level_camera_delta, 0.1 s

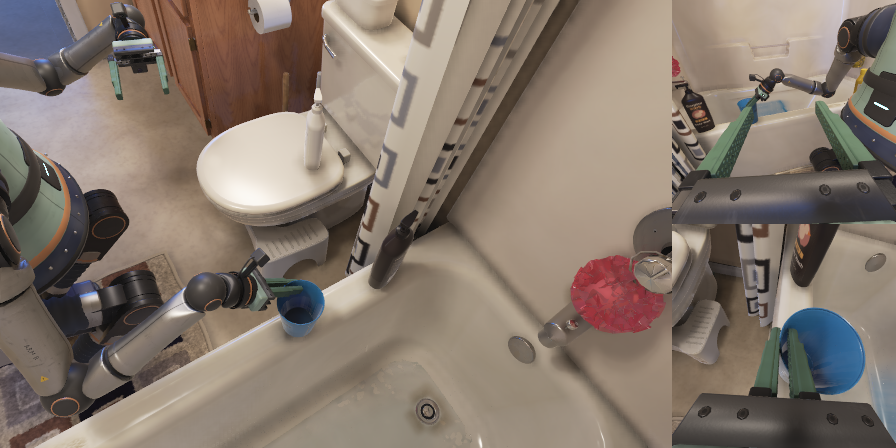R 6 838 373, 68 64 36, 55 -11 -83, 9. L -338 620 706, 34 7 -94, -94 -2 -34, 80. Camera 998, 10 84 54, 99 -12 0

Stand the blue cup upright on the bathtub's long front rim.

R499500499501500501540 L500500500
